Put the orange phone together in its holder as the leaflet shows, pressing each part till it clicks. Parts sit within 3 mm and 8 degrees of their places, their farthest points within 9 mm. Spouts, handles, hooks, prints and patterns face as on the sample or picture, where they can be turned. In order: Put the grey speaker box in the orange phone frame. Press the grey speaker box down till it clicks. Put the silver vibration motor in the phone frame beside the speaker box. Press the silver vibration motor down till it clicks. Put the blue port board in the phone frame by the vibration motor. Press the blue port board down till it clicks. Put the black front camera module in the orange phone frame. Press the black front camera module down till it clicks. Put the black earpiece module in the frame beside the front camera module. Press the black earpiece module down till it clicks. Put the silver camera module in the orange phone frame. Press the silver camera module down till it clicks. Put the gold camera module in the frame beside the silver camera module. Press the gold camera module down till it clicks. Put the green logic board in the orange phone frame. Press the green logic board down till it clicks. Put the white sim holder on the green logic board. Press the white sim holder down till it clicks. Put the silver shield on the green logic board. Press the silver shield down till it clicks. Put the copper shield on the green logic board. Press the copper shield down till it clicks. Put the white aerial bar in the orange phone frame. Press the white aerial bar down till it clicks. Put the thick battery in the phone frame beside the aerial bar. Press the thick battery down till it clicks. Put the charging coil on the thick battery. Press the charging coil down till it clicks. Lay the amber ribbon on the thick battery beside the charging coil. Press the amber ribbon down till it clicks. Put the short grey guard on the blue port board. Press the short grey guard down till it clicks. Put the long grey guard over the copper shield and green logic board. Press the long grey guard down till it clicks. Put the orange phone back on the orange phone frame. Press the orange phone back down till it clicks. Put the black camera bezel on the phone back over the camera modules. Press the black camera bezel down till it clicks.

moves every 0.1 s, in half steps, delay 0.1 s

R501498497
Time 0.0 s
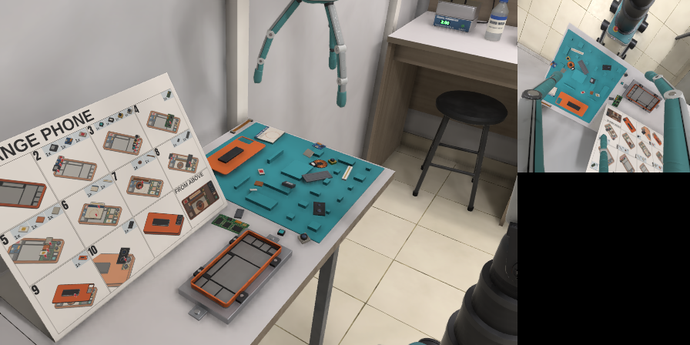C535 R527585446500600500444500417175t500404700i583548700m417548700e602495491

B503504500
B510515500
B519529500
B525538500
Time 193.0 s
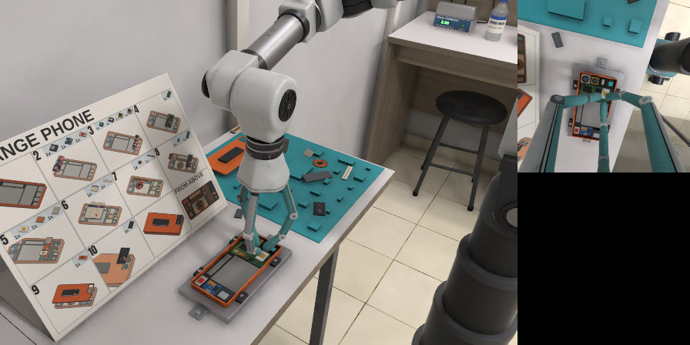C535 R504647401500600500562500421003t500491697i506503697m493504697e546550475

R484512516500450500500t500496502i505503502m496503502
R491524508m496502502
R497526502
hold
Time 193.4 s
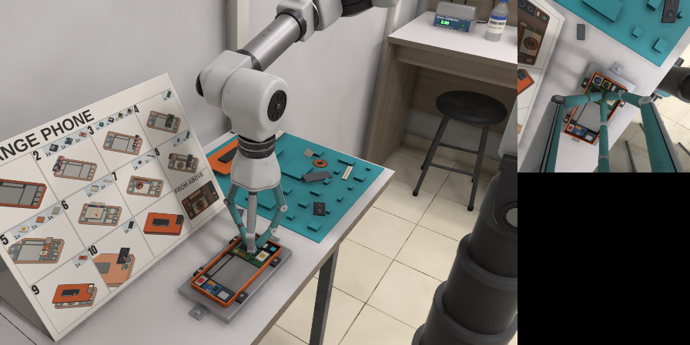C535 R502649404500600500580500440010t500488699i509505699m490506699e546550476

R502508496
R505502494
R506500491
R506498491
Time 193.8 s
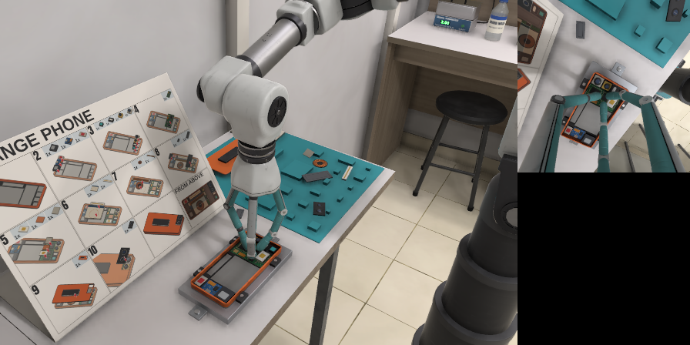C535 R502651403500600500580500440012t500487699i510506699m489506699e546551476

hold
hold
R501492497
R501486497
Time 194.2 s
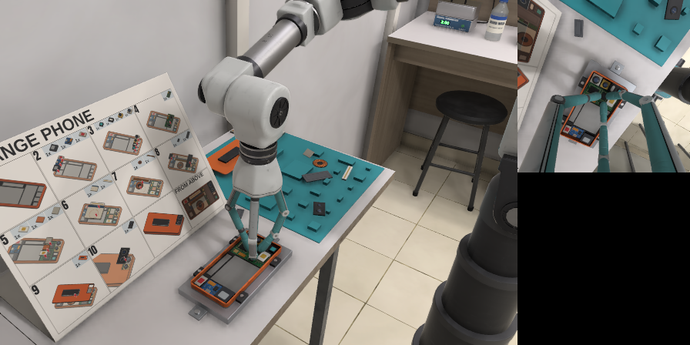C535 R502651403500600500580500440012t500487699i510506699m489506699e546551475

R499486498
hold
hold
hold
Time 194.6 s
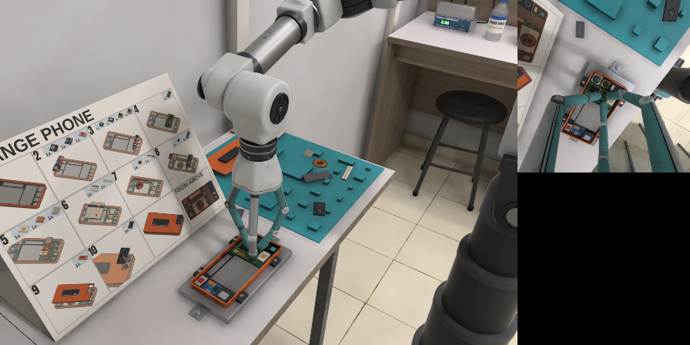C535 R502649403500600500580500440012t500487699i510506699m489506699e546550476

R510498493t500503500i498499500m503499500e497492499
R518496488t500505500i496498500m504498500e497492499
R524496481t500505500m504498500
R524496481t500505500i496498500m504498500
R519502485t500505500i496498500m504498500
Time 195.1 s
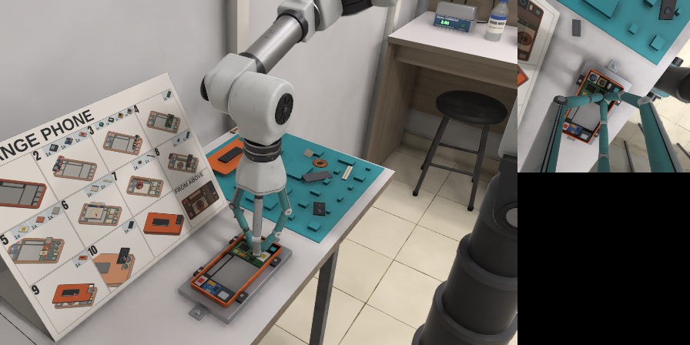C535 R504649402500600500580500440005t500491699i508504699m492504699e546549476

R510508490m504497500
R504520495t500503499i497498499m503498499
R502528496t500506498i494496498m507496497
R502534499
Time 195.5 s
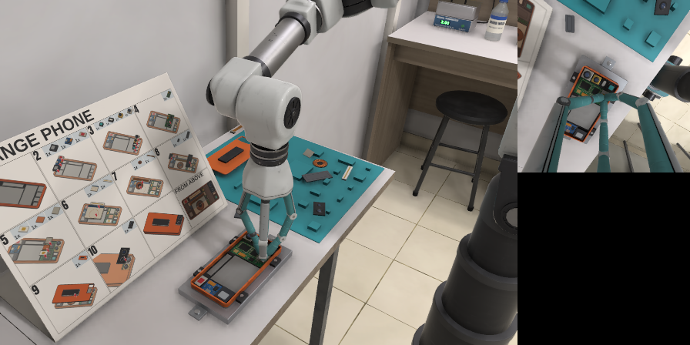C535 R506650400500600500580500440000t500495700i506504700m494503700e545550475

R502542499t500509497i489493496m511493496
R502544499t500513495i485491493m515491493
Rt500512496i485491494m515490494
hold
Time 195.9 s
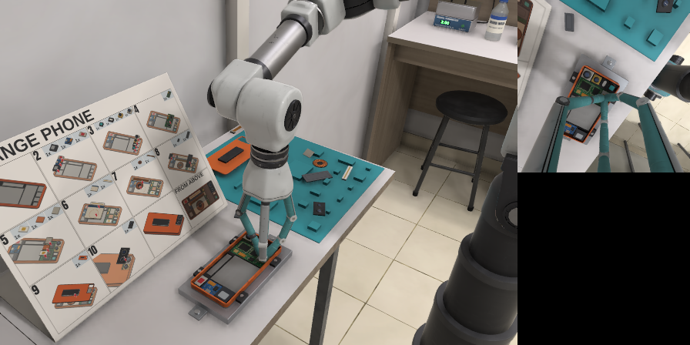C535 R506650400499600500580501440000t500496699i505504698m496504698e545551475

Ri486491495
hold
hold
R504514502
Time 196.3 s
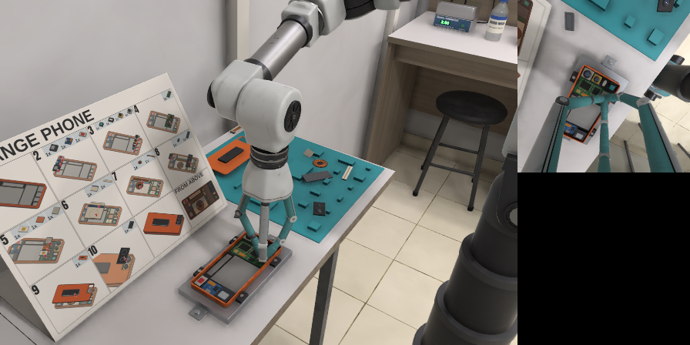C535 R506651399499600500580501440000t500496698i504504698m496504698e545551474

R504486502
R504450502
R503418501
R503422498
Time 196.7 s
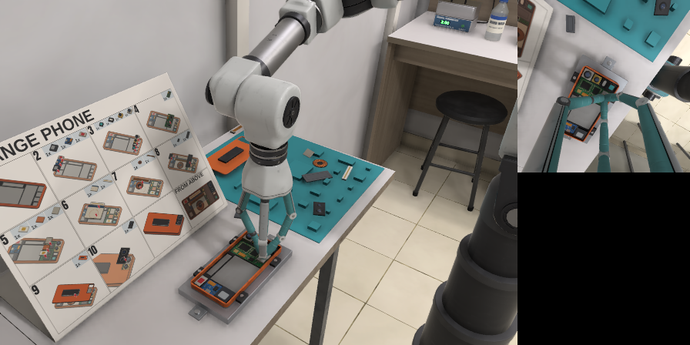C535 R506649400500600500580500440000t500496699i504503699m496503699e545550475

R503452498
hold
R501492497
hold
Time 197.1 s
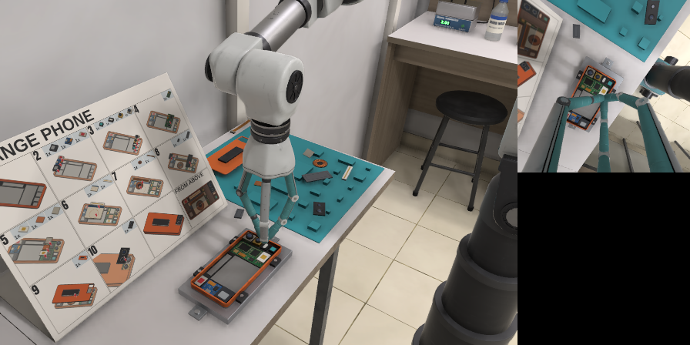C535 R506639400500600500580500440000t500496699i504503699m496503699e545545477

hold
Rt500507498i492495497m508494497
Rt500505499i495496498m506496498
Rt500504498i495497498m506496498
R501500497
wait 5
R506498520503498498500t500503499i496498498m504497498
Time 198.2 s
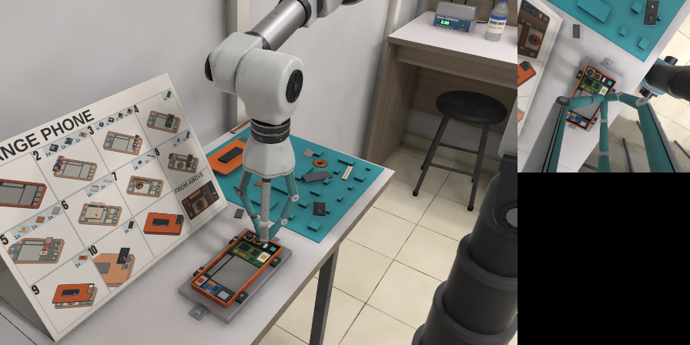C535 R507639400500600500580500440000t500495699i505503699m495503700e545544477

R514496546504496495500t500497500i502501499m498501499
R523496583508492490500t500490500i508505500m492504499
R530496611513488487500t500488500i509506500m490505500
R534498627515486483500
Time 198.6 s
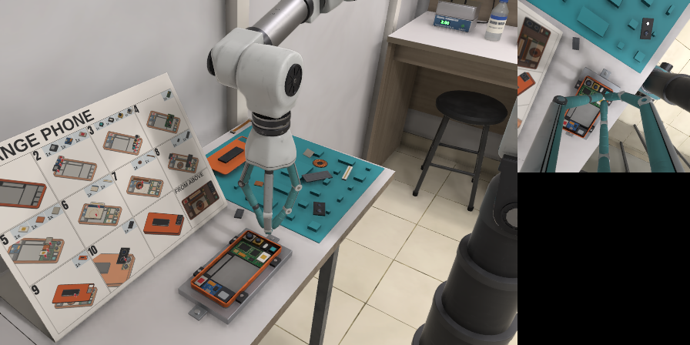C535 R508639406502600502581499442005t500491699i508505699m493505699e547543481

R535500633515486480500t500497500i503502500
R536504638517486479500i501500500m499500500
R536504638517486479500
R536506638516484477500
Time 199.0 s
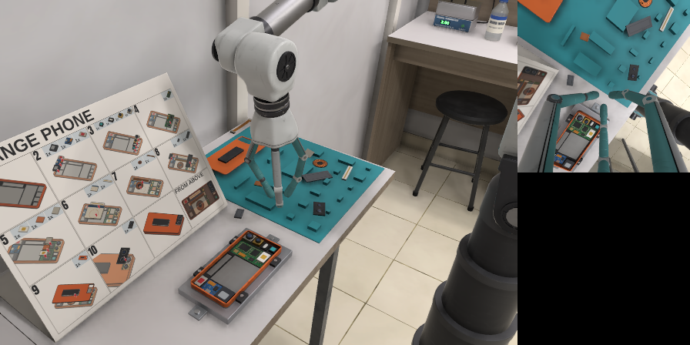C535 R515639431513598512586495449022t500483699i515509699m485508700e554540490

R536506638516484477500
R536508638516484477500
R536508638516486477500
R538508637515486475500e533484531
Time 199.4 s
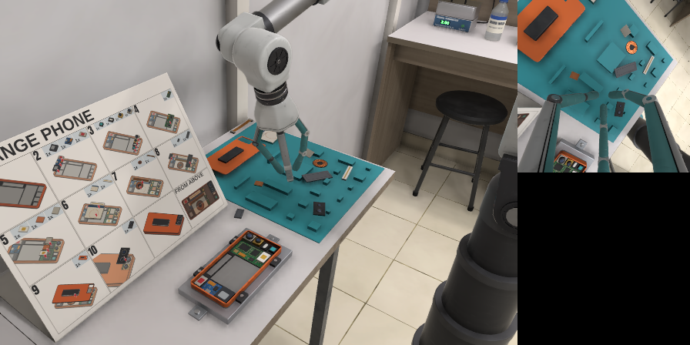C535 R521640452522595520589489455022t500483699i515509699m485508699e561538498

R535508636513486477500e531486527
R536510630511488478500e529488524
R532510621511488480500
R528510597510492486500
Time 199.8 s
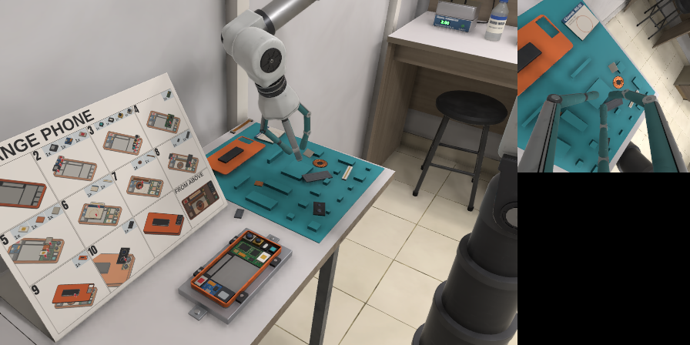C535 R528642478534589529590479462022t500483699i515509699m485508699e567536502

R520508571506494491500
R513504540
hold
hold
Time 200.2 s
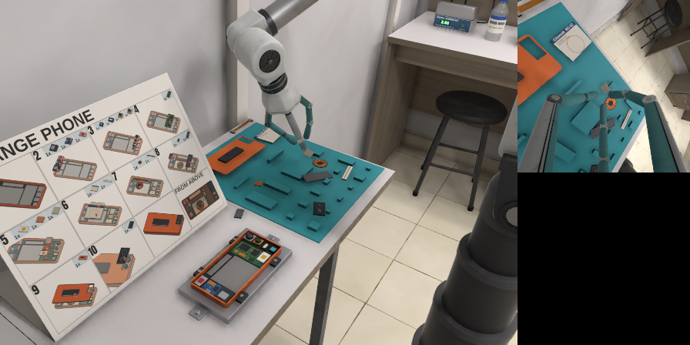C535 R531643489537587533590475464022t500483699i515509699m485508699e570535505

R499498498502500499500
hold
hold
hold
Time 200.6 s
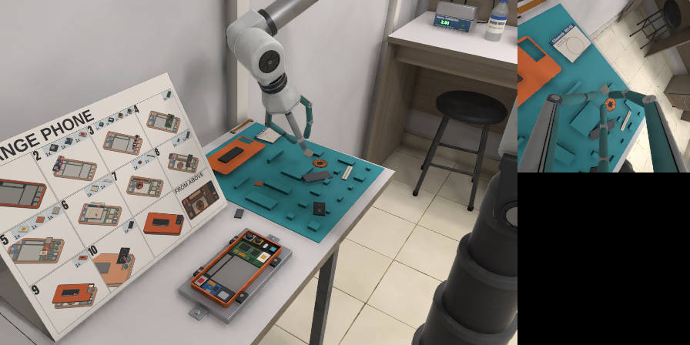C535 R532643490538586534590475464022t500483699i515509699m485508699e570535505

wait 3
R518528512495500506500
R532556526491500511500
R538560530
R526544521495500506500
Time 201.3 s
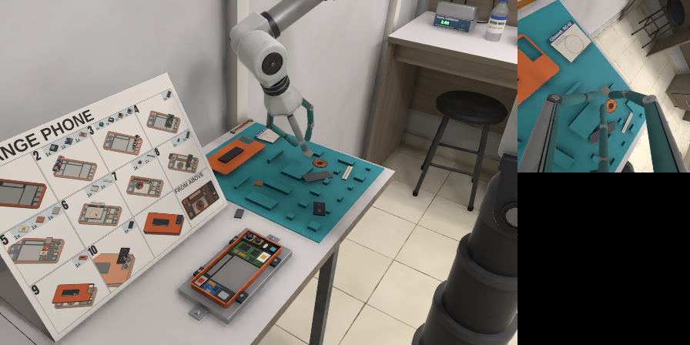C535 R532646491537587532590476464022t500483699i515509699m485508699e573537507

R513526508
R506514501
hold
hold
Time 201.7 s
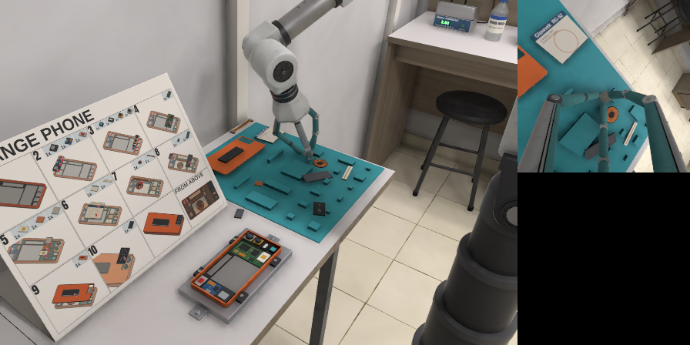C535 R536654495533589530591478465022t500483699i515509699m485508699e577539509

hold
Rt500504500i497497500m504498500
hold
Rt500500501i500499500m501500500
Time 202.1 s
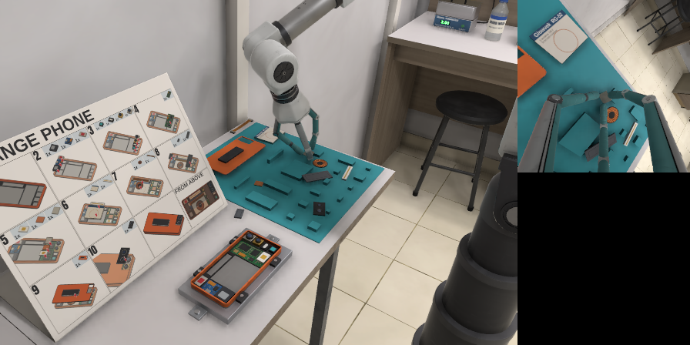C535 R536654495533590530591478465018t500485699i513508699m487507699e577539509

Rt500503499i495497498m506497498
Rt500505498i492496497m508496497
Rt500506498i491496497m509495497
hold
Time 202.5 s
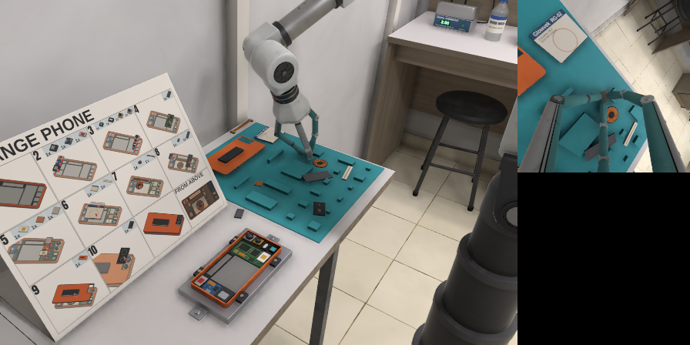C535 R537654494534589530591478465012t500490698i512506698m488506699e577539509

Ri492497498
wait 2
R500494500
R500488500
R501480497m504498499
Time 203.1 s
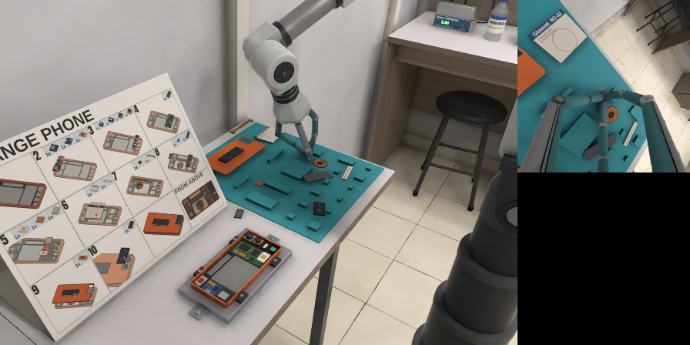C535 R537654494534589530591477465010t500492697i512505699m488505699e577539509

R501472497t500495502i505503503m494504503
R501466497
R501462497
R501472497i502501500
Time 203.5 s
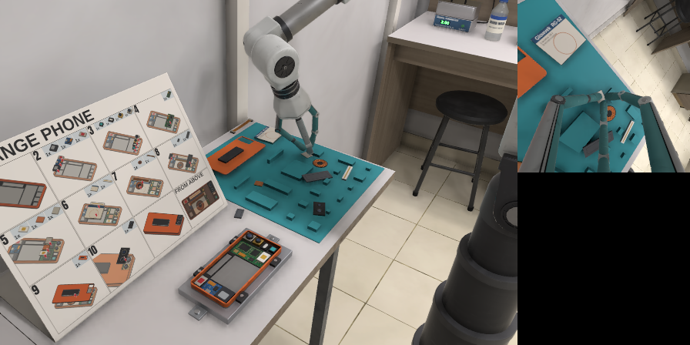C535 R537650495533589530591478465010t500488699i509505699m491505699e578537510

hold
R501492497
hold
hold
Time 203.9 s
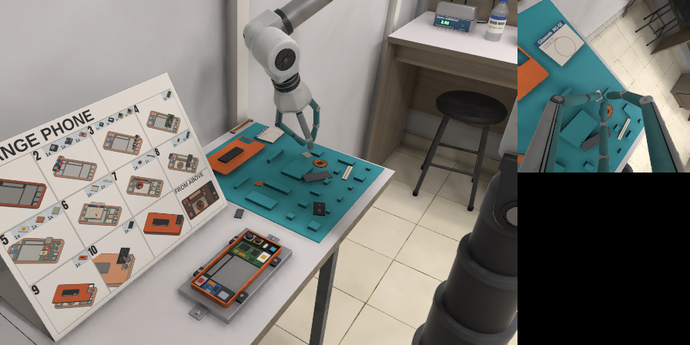C535 R537647495533590530591478465013t500487699i511506699m489506700e579536510

hold
hold
R500498500495494503500t500497500i503502500m497502500
R502498503487488509500t500491500i507505500m492504500
R505500507480478516500t500489500i509506500m490505500
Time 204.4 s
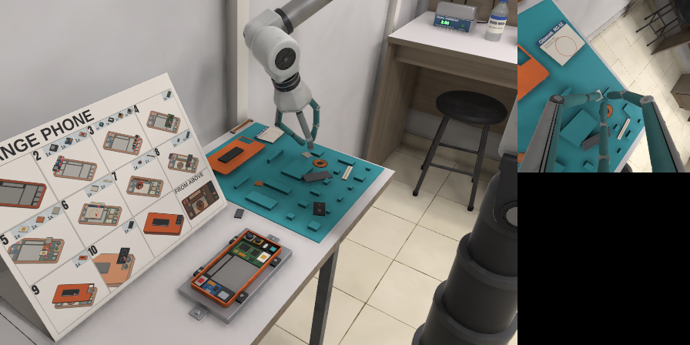C535 R537647495532590529592478467017t500485699i513507699m487507700e579535511

R506502508474468523500i507504500m493504500
R505504511470462528500
R505504511470460528500
R505506511473460528500
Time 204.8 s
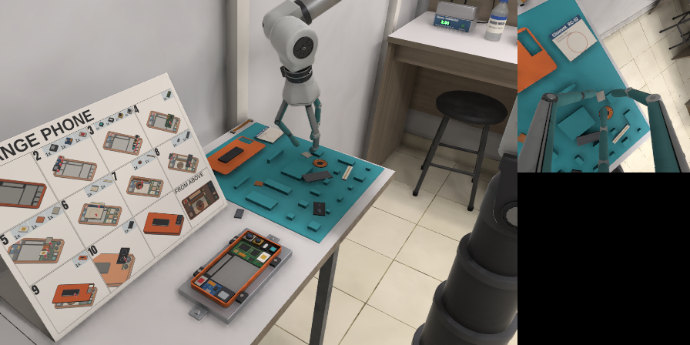C535 R536648496517597519598486486036t500475699i521512699m479512700e591534516

R504508509476464529500
R505508507483470524500
R503508505486478519500
R501514502
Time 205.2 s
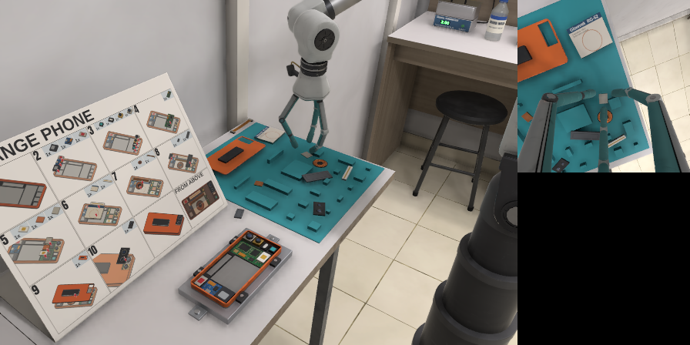C535 R536650497500600509600500506036t500475699i521512699m479512700e606535521

R500522500496494505500
R501520497
R499514498
R497508502
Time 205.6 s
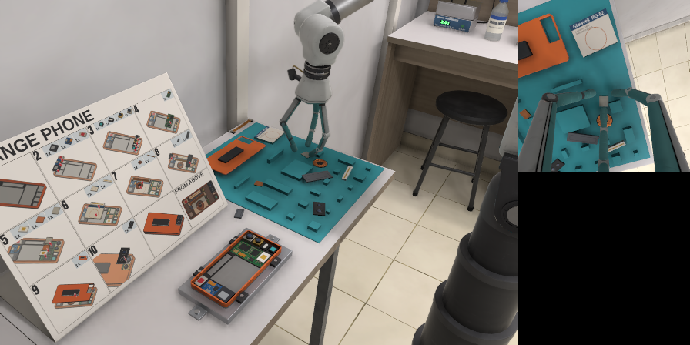C535 R535653497496600506599503510036t500475699i521512699m479512700e610537521

R494502509e497500499
R490500514e498494501
R489498515e497500499
R491492511e503500501
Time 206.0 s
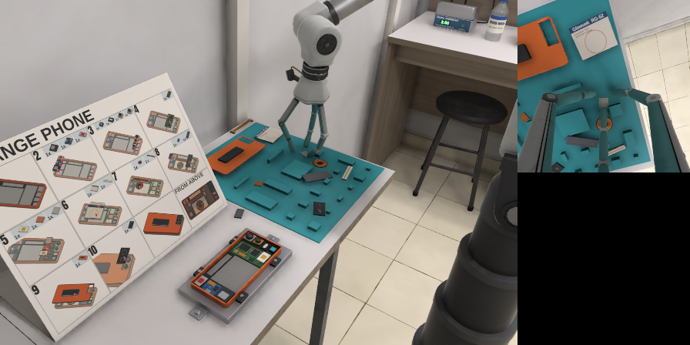C535 R534654499496600506599503510037t500475699i521512699m478512700e609537521

R495480506e506494501
R499456498e515480504
R501434497e521472505
R501436497e521474505
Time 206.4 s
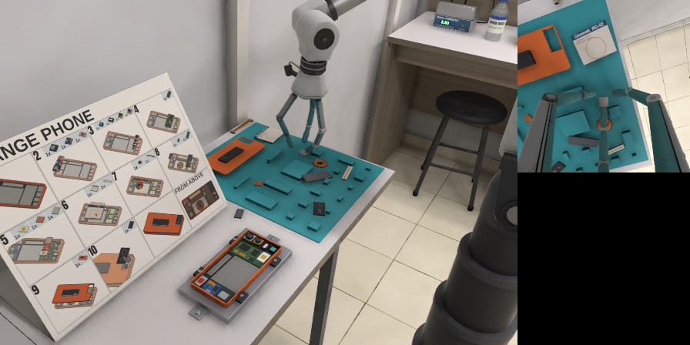C535 R533650500496600506599503510036t500475699i521512699m479512700e610535521

R501450497e518478505
hold
R501486497
hold
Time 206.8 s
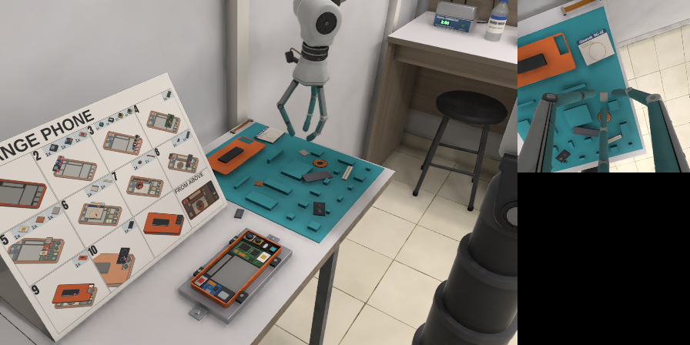C535 R533643500496600506599504510036t500475699i521512699m479512700e612531522

hold
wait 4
R501510494497518499500t500505500i496498500m505497500
R503522491494538499500
R504532488493552497500t500505500i496498500
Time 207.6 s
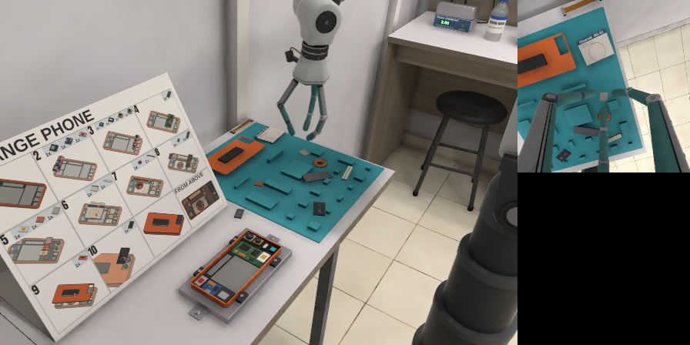C535 R534643500496600506600503508034t500476699i520512699m480512700e612531522

R504534488493558497500t500504499i495497498m505497498
R504536488493560497500t500511497i486492495m514492495
R504534488493558497500t500500501i500500501m500501500
R503532491494542499500t500497501i504502502m496503502
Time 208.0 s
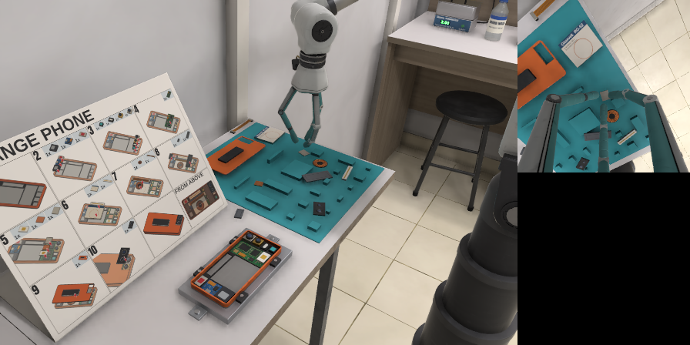C535 R534649498499600502597501478015t500485698i512507697m489506698e610535521

R502526492
R501520494m497501501
R501512497
hold
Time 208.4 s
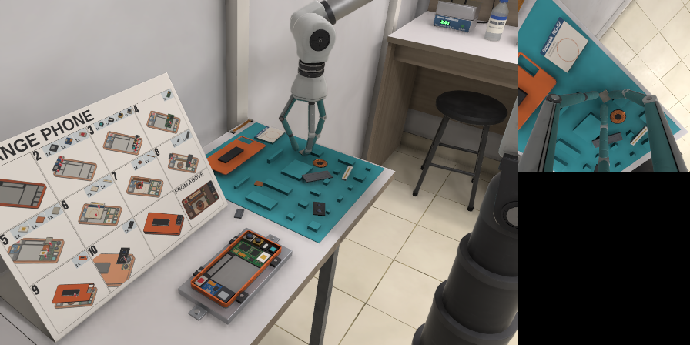C535 R535654497500600500592500460023t500482699i516509699m485509699e609539521

hold
hold
Rt500502500i498499500m502499500
Rt500504500i496498500m504498500
hold
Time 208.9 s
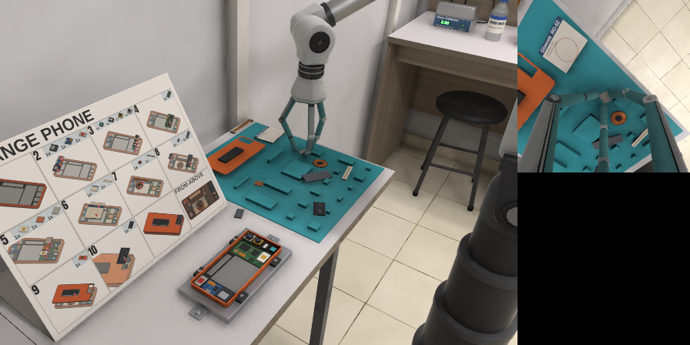C535 R535655497500600500592500460023t500482699i516509699m485509699e609539521

Rt500501500i498499499m503499499
R501500497t500506498i492495497m509495497
Ri491495497m510494497
hold
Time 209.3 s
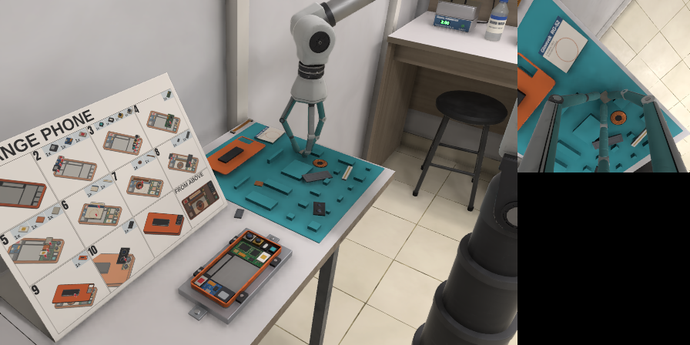C535 R535655497500600500592500460018t500485699i513507699m486508699e609539521

Rt500504499
Rm508496497
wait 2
R501496497
R501490497
R501480497
R501472497
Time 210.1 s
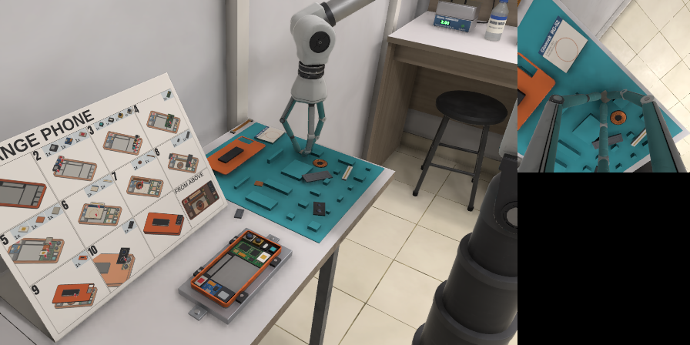C535 R535655497500600500592500460015t500487699i512506699m487507699e609539521

R501464497e507480503
R501462497
hold
R501484497
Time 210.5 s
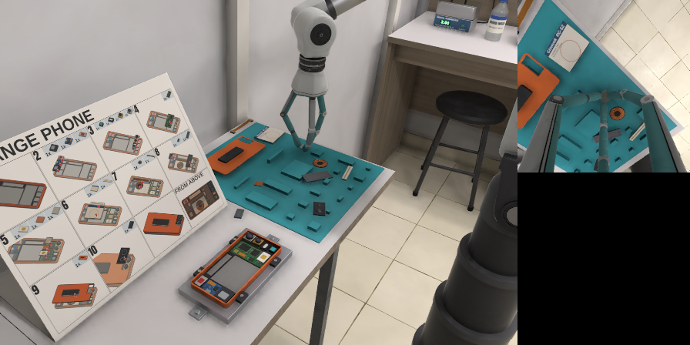C535 R535650497500600500592500460015t500487699i512506699m487507699e610536521

hold
hold
hold
hold
hold
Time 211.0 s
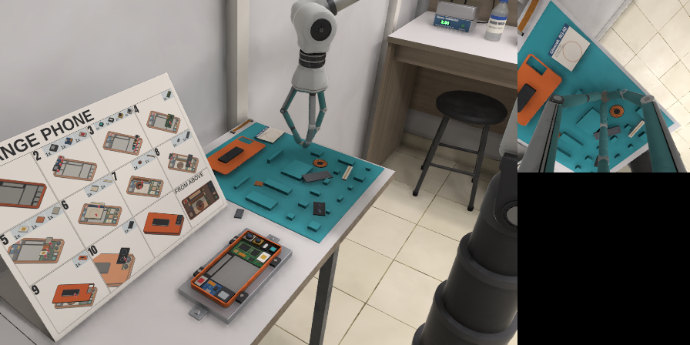C535 R535648497500600500592500460015t500487699i512506699m487507699e610535522

R493490478
R484484455500498500500
R469480422500496500500
R458480396502494499500
R453482377502492499500
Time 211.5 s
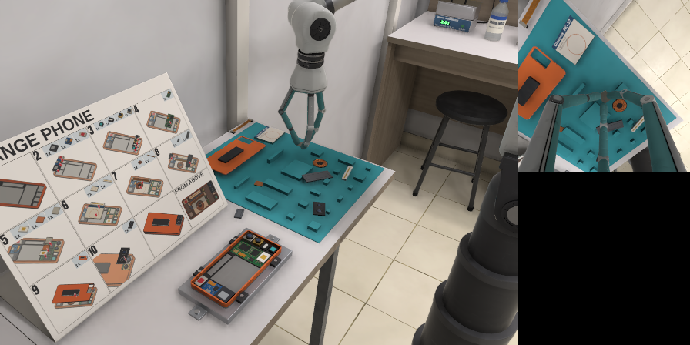C535 R532646492500600500592500461015t500487699i512506699m487507699e607535521

R450486370500492500500e405504471
R449490368500492500500e401502466
R449492368500492500500
R448494368500492500500
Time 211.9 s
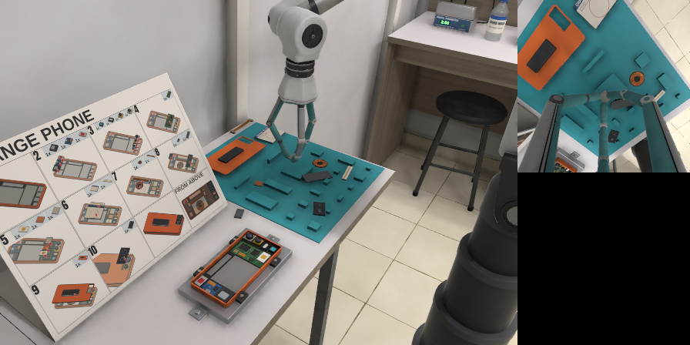C535 R524644472500600500594500465015t500487699i512506699m487507699e592535517

R448494368500492500500
R448496368498492501500
R447498366498492501500
R448500368498492501500
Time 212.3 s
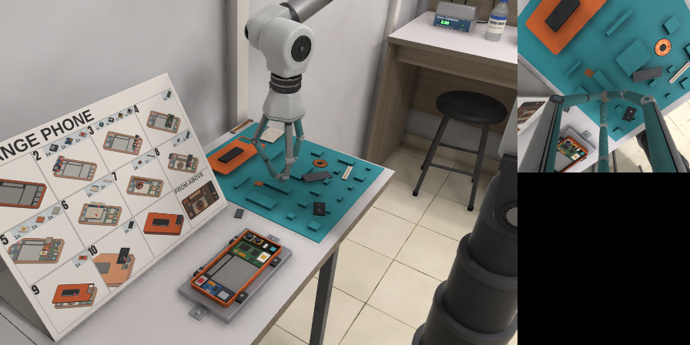C535 R516644451500600500595500469015t500487699i512506699m487507699e574537508

R448502368500492500500e406516419
R450502367501492502500
R448504368501492502500
R452506373500492500500
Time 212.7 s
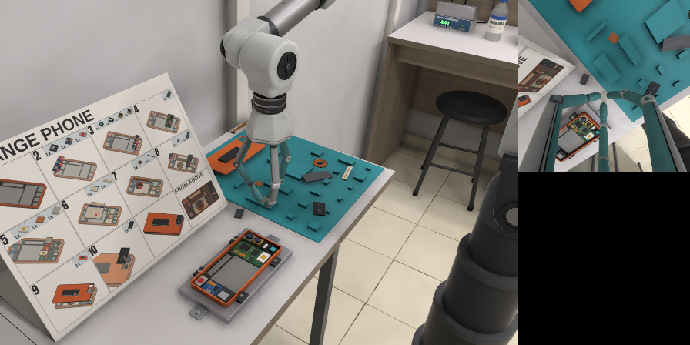C535 R507644430500600500596500474015t500487699i512506699m487507699e559540495

R454510383500492500500
R464510406
R474510430
R486506459
